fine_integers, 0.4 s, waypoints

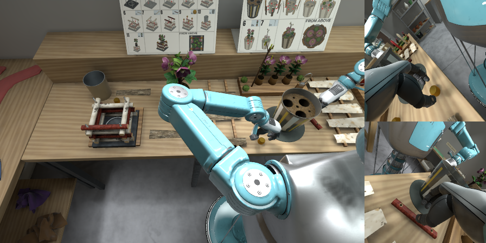R 453 -237 70, -2 3 -100, -38 92 4, 27, tips 15 26 124, 21 68 125, 4 68 125. L 331 32 54, 0 0 -100, -1 100 0, 40, tips 15 -19 124, 24 -74 125, 6 -74 125. Base. Camera -18 388 787, 51 -1 -86, -3 -100 -1
45324,-23658,7023,6103,-30688,-572,2699,1457,2607,12447,2125,6798,12519,368,6814,12519,33149,3155,5398,-114,31382,-46,4002,1486,-1912,12411,2372,-7399,12524,638,-7429,12520,0,0,0

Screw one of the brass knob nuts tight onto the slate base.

45175,-23812,3870,6118,-30706,-554,2717,1469,2596,12447,2128,6795,12521,371,6818,12516,33175,3181,5394,-115,31383,-50,4016,1498,-1910,12485,2368,-7419,12590,635,-7445,12569,1,20,1
